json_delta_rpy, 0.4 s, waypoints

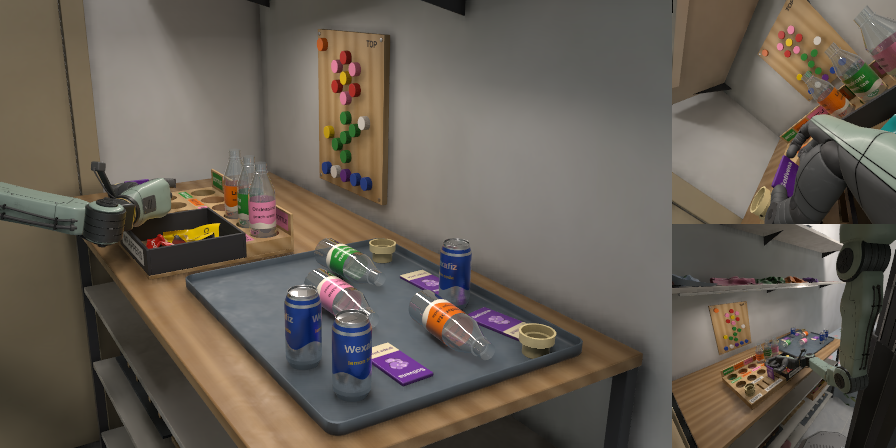R 422 -147 115, 60 80 -7, 80 -60 -1, 30, tips 21 23 130, 22 89 130, 8 54 76, -13 52 68. Base. Camera -825 -1163 523, 87 38 -31, 40 -92 0

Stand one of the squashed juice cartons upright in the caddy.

{"arm": {"position": {"x": 0.1, "y": -0.1, "z": 0.4}, "rotation": {"roll": -0.1, "pitch": 0.0, "yaw": 0.0}, "grip": 0.28, "thumb": {"thumb_x": -2.1, "thumb_y": -2.2, "thumb_z": 3.6}, "index": {"index_x": -0.5, "index_y": 2.8, "index_z": 3.1}, "middle": {"middle_x": 0.0, "middle_y": -0.5, "middle_z": 0.7}, "ring": {"ring_x": 0.0, "ring_y": -0.7, "ring_z": 0.6}}}
